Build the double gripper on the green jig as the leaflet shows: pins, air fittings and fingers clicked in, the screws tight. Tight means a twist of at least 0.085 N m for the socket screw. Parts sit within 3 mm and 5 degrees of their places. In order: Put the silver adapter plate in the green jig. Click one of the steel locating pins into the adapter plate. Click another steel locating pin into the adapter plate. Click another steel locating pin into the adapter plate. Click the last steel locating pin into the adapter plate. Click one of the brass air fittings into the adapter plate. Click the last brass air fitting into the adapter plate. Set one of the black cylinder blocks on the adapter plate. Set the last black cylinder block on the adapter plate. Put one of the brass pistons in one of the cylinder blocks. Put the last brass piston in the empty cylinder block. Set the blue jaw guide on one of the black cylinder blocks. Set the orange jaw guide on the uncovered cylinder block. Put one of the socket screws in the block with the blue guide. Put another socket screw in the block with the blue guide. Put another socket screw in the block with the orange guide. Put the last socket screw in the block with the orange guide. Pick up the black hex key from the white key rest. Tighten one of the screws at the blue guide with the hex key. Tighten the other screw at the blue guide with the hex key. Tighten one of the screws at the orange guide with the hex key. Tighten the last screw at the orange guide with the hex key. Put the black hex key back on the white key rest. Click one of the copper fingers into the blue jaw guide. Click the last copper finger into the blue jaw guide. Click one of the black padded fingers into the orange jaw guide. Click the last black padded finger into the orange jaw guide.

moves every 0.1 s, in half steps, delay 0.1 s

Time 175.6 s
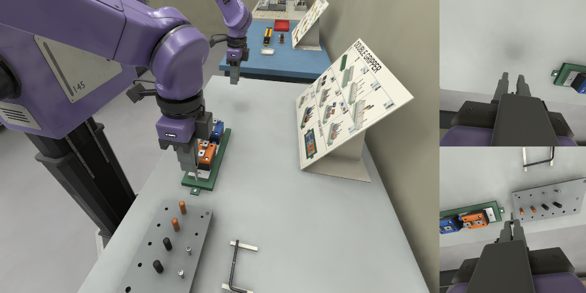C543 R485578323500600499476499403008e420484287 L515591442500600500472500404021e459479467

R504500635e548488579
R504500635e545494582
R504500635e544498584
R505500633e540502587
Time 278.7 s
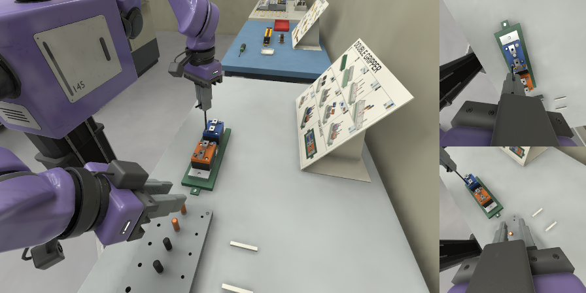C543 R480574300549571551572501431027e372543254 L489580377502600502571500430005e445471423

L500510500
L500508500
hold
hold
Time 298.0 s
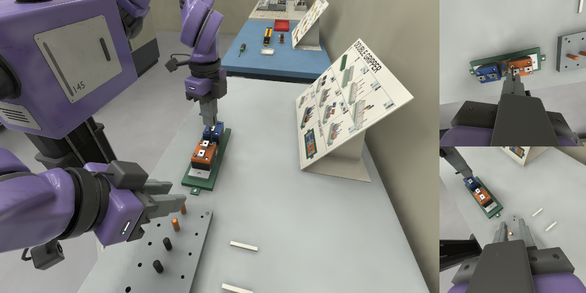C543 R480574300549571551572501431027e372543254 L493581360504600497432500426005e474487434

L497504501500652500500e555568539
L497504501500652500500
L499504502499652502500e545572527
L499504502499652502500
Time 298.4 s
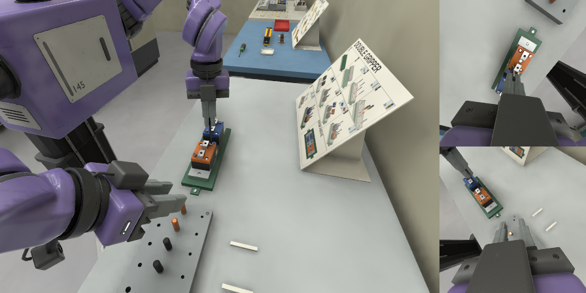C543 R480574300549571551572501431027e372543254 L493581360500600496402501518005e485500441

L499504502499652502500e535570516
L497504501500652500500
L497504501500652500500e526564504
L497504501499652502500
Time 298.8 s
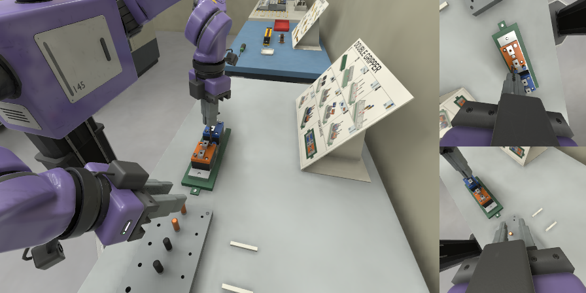C543 R480574300549571551572501431027e372543254 L493581360497600498442500582005e489508443

L499504502501652503500e522564500
L499504502501652503500
L499504502501652503500e516562498
L499504502501652503500
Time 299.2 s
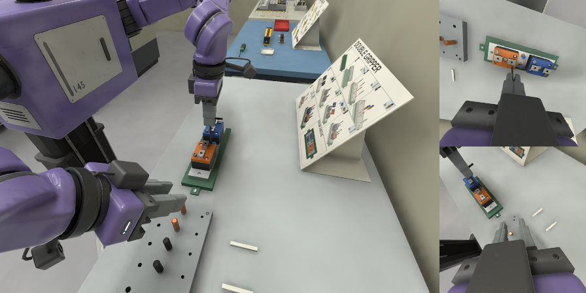C543 R481574300549571551572501431027e372543254 L493581360497600502527499596005e492518443

L499504502499648502500e512560498
L499504502499628502500
L499502502500600500500
L499492502500562500500
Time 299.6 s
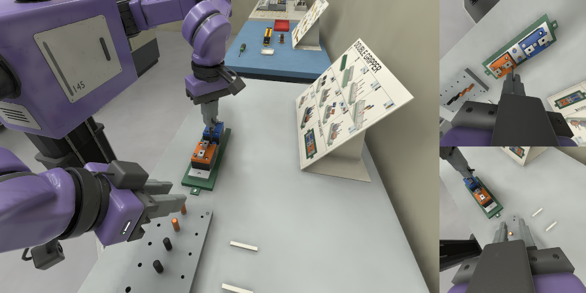C543 R480574300549571551572501431027e372543254 L493581360499600504590499543005e494527442

L499484502502526501500
L499482502501486503500
L499488502500450500500e497478503
L499496502500410500500e495470502
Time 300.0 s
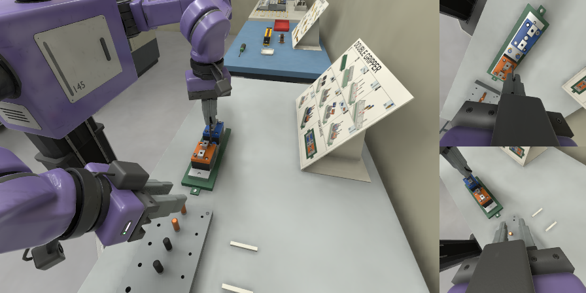C543 R481574300549571551572501431027e372543254 L493580360500600504598499521005e494527442

L498498499500378500500
L498498499500358500500e490450504
L499498497500352500500
L498498499500350500500
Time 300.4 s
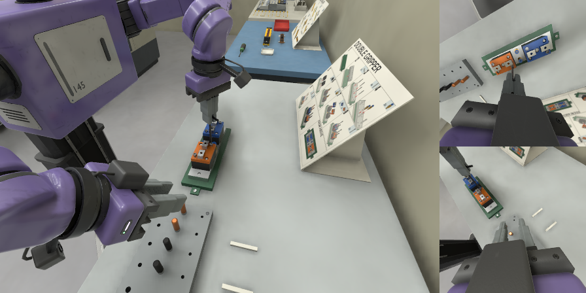C543 R481574300549571551572501431027e372543254 L493579360497600503567499574005e493521443

L501500498500350500500e483446504
L501500498498350499500
L501500498500350500500e480450501
L501498498500348500500
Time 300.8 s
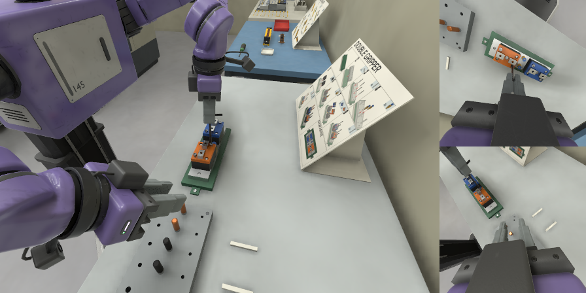C543 R480574300549571551572501431027e372543254 L493579360496600500485500599005e490511443

L501498498500348500500
L500498500500350500500e468440489
L502500501498350499500
L502500501498350499500
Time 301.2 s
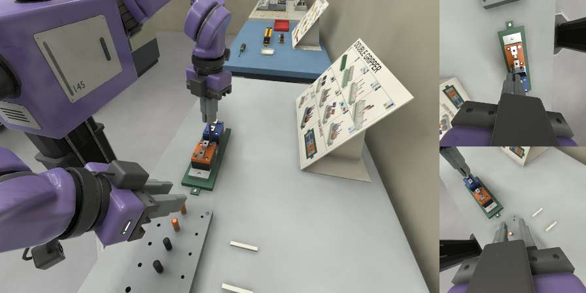C543 R480574300549571551572501431027e372543254 L493579360498600497413500550005e485501442

L504500501500350500500e455438473
L502498501499350502500
L502498501499348502500e447446461
L502498501500348500500
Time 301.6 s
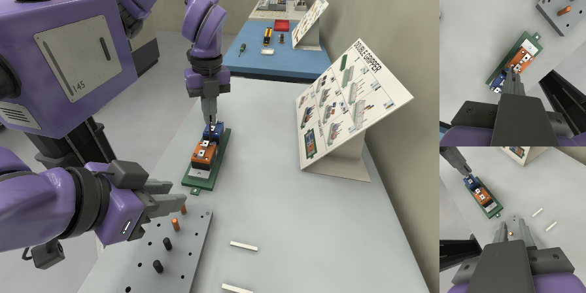C543 R480574300549571551572501431027e372542254 L493579360502600496407500464005e478491438

L502498501500350500500
L502498501500350500500e435456446
L501500503498350499500
L501500503500350500500
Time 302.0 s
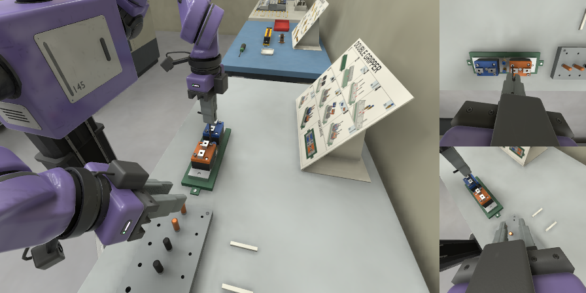C543 R480574300549571551572501431027e372543254 L493579360504600499470500405005e467482429

L500500504500354500500e436478444
L499498502500374500500
L499500502500402500500
L500502500500440500500
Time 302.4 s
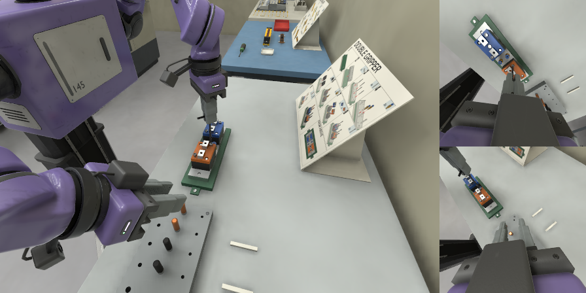C543 R480574300549571551572501431027e372543254 L493579360503600502558500419005e454477418

L502506501
L502506501e506502500
L499508502e512504507
L499508502e515504510
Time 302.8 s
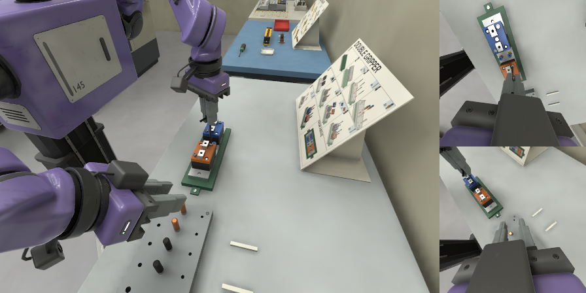C543 R480574300549571551572501431027e372543254 L494580360503600503572500431005e453477416

L500508500e516504509
L500508500e513504505
L500510500500500500500e508504501
Le504504500
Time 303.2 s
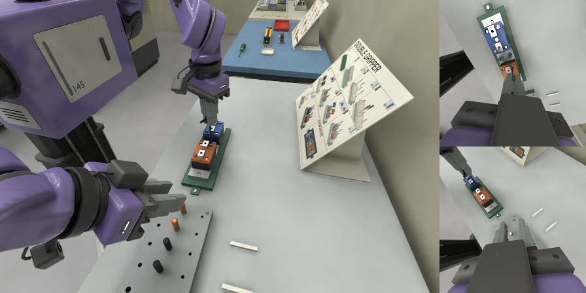C543 R480574300549571551572501431027e372542254 L494581360503600503572500431005e456478418

hold
hold
L499504502500526500500
L500504500500554500500
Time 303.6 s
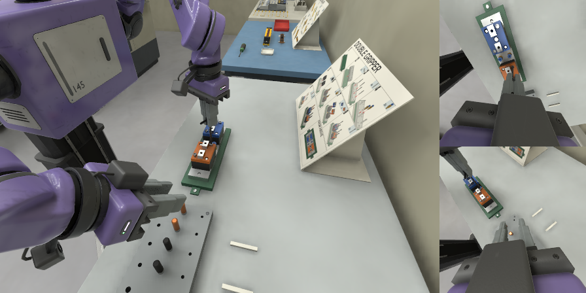C543 R480574300549571551572501431027e372543254 L494581360504600503572499431005e456478418

L500504500500594500500
L500504500502622501500e556520548
L500504500501642503500
L500504500501650503500
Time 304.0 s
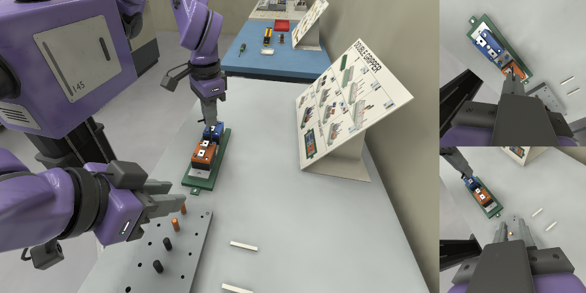C543 R480574300549571551572501431027e372543254 L493581360505600501536499407005e461479422

L500504500501652503500e572544561
L498504499502652501500
L497504501502652501500e569560553
L497504501502654501500
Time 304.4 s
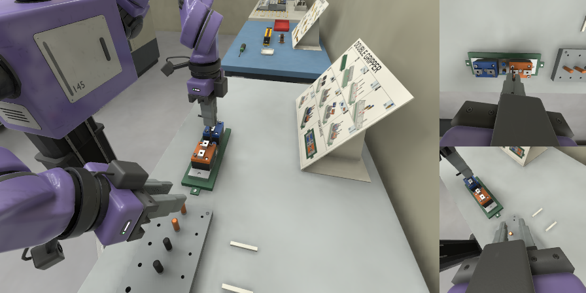C543 R480574300549571551572501431027e372543254 L493581360504600498451500413005e472486432

L499504502501654503500
L499504502501652503500e552570536
L499504502499652502500
L497504501500652500500
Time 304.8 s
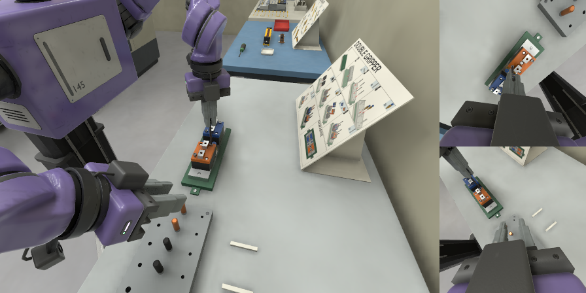C543 R480574300549571551572501431027e372543254 L493582360501600496401500484005e482496439

L497504501500652500500e538568519
L497504501500652500500
L499504502499654502500
L499504502499654502500e526566506
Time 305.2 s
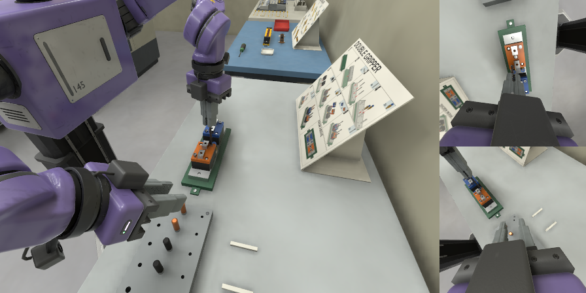C543 R480574300549571551572501431027e372543254 L493582360498600498425500566005e488506443

L499504502499654502500
L499504502501652503500e520564499
L499504502501652503500
L499504502501652503500e515560495
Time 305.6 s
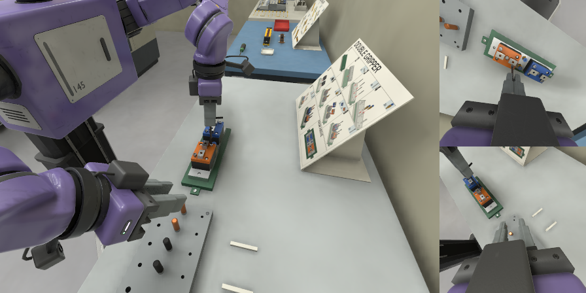C543 R481574300549571551572501431027e372543254 L493582360497600501516499599005e492519443

L499504504499652502500
L499504504500648500500e510556496
L499504504500628500500
L499502502502600501500
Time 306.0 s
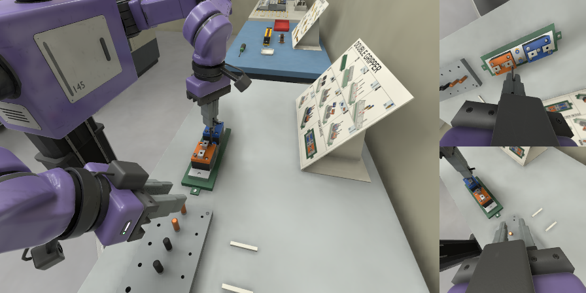C543 R480574300549571551572501431027e372543254 L493582360499600503581499559005e494525443

L499494502501562503500
L499484502501528503500
L499482502499486502500e499490497
L499486502500450500500e497480501
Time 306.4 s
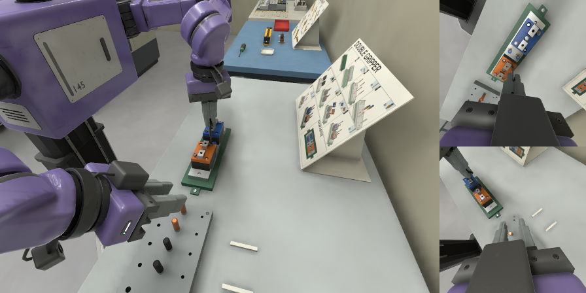C543 R481574300549571551572501431027e372543254 L493581360500600504598499519005e494529442

L500496500500410500500e495468502
L500500500500380500500
L499498497500360500500e490448504
L498498499500352500500
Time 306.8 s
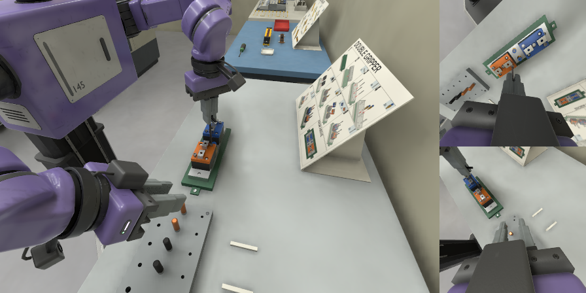C543 R480574300549571551572501431027e372543254 L493580361498600503581500558005e494524443

L498498499500350500500e487450506
L500500500500348500500
L501500498500348500500e482448501
L501500498500350500500
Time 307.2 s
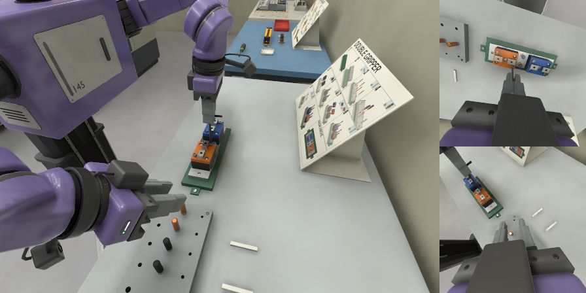C543 R480574300549571551572501431027e372543254 L493579360496600501507500600005e491515443

L501498498500350500500e477446497
L500498500500350500500
L501498498500350500500
L503500499500350500500e465438486
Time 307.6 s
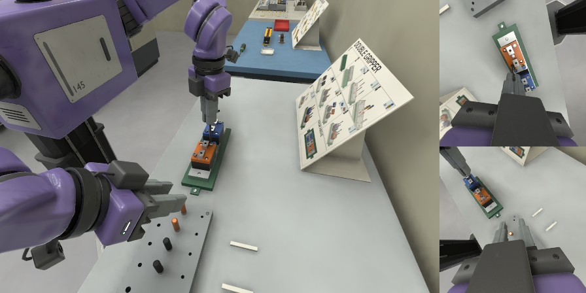C543 R480574300549571551572501431027e372543254 L493579360498600497427500568005e487505443

L503498499498348499500
L502500501497348501500
L501498503500350500500e450438469
L501498503500350500500
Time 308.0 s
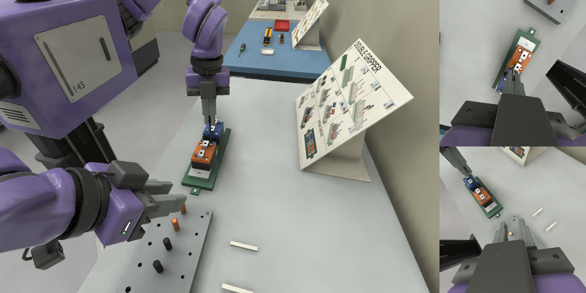C543 R481574300549571551572501431027e372543254 L493580360501600496401500485005e480494439

L502498501500350500500e444446456
L504500501498348499500
L502500501498350499500
L503500503500350500500e434462445
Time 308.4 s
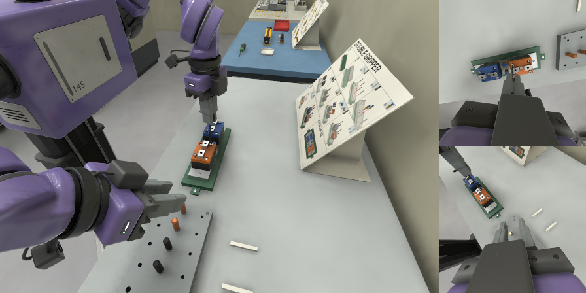C543 R480574300549571551572501431027e372542254 L493579360504600498449500414005e471484432

L501498503500350500500
L501498503500354500500
L499498502500374500500e448484453
L499500502498402499500
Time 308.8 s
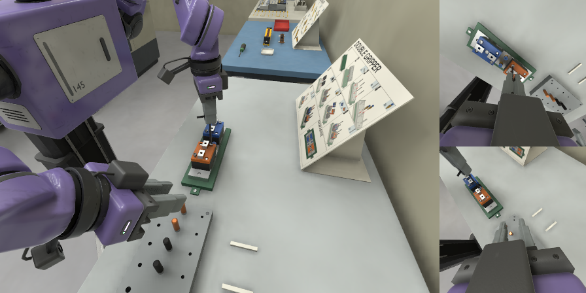C543 R480574300549571551572501431027e372543254 L494579360504600502544500410005e457478420

L499502502498440499500
L501506503
L502506501
L500508500
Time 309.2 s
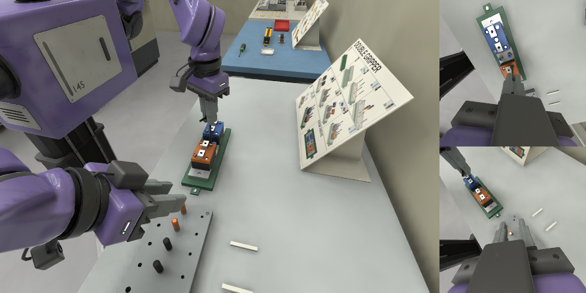C543 R480574300549571551572501431027e372543254 L493580361504600503572499431005e454477417

L500508500
L500508500
L500508500
L500508500
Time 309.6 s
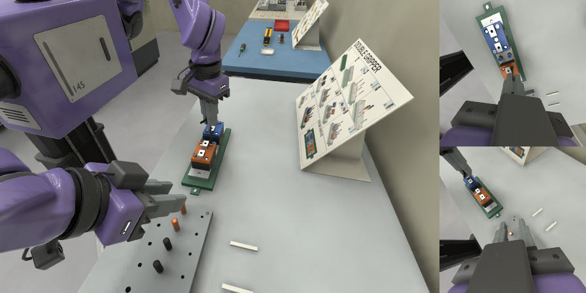C543 R480574300549571551572501431027e372543254 L494581360504600503572499431005e454478417

hold
hold
hold
L500504500502524501500
L500504500502552501500
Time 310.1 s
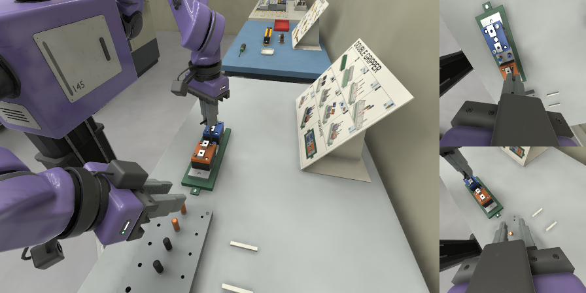C543 R480574300549571551572501431027e372543254 L494582360504600503572499431005e455478416

L500504500500594500500e543510537
L500504500499624502500
L500504500499642502500
L500504500501650503500e571534561
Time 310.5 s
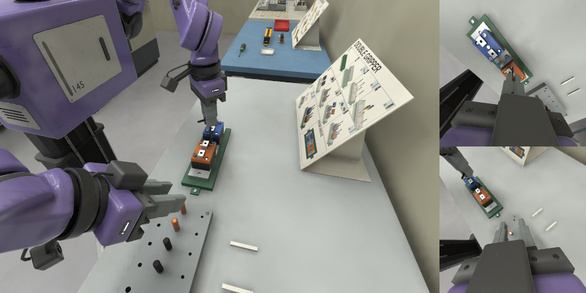C543 R480574300549571551572501431027e372543254 L494582360505600501525499403005e462480423

L498504499502652501500
L498504499502652501500e573552559
L497504501502652501500
L497504501501652503500
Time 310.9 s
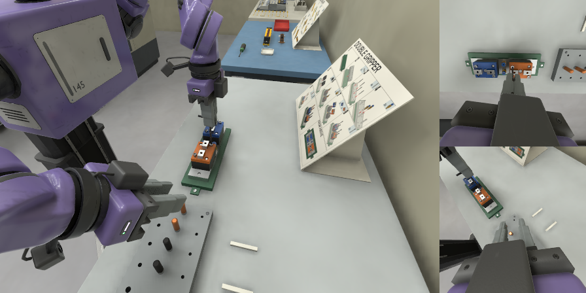C543 R480574300549571551572501431027e372543254 L493582360504600497441501419005e474487433

L497504501501652503500e561566546
L497504501501652503500
L499504502500652500500
L499504502500652500500e545570529
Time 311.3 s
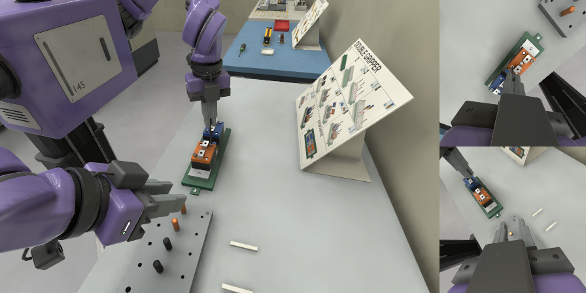C543 R481574300549571551572501431027e372543254 L493582360500600496400500495005e483497440

L497504501500654500500
L499504502499654502500
L499504502499652502500e530566512
L499504502499652502500
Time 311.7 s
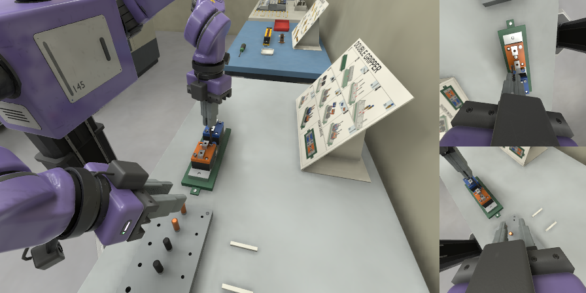C543 R480574300549571551572501431027e372543254 L493582360498600498426500567005e487505442

L497504503499652502500e524564505
L497506503499654502500
L499506504499652502500e519562497
L499506502502652501500
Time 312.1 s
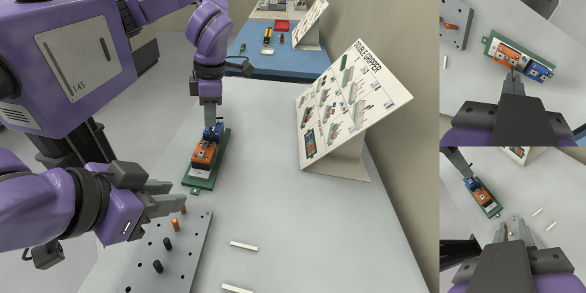C543 R481574300549571551572501431027e372543254 L493582360497600501516500599005e492517443

L499506502502652501500e514562497
L499506502502650501500
L501506503501628503500
L501504503501600503500
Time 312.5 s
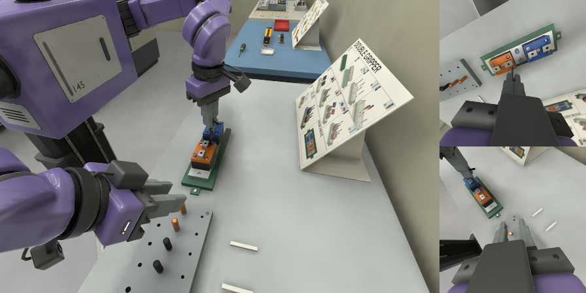C543 R480574300549571551572501431027e372543254 L493582360499600504581499559005e494524442

L499494502499562502500e503520499
L499484502500526500500
L499482502500486500500
L499486502500450500500e497476503
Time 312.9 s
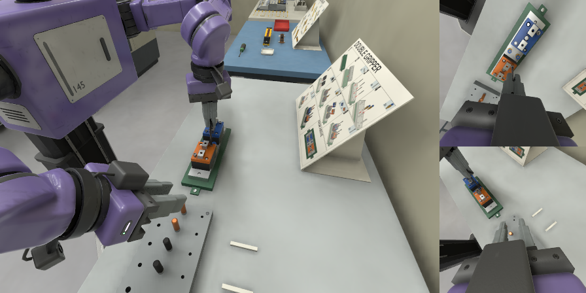C543 R481574300549571551572501431027e372543254 L493581360500600504598499518005e494528442

L497496501500410500500e495468502
L498500499500378500500
L498500499499358502500e490450504
L498500499499352502500
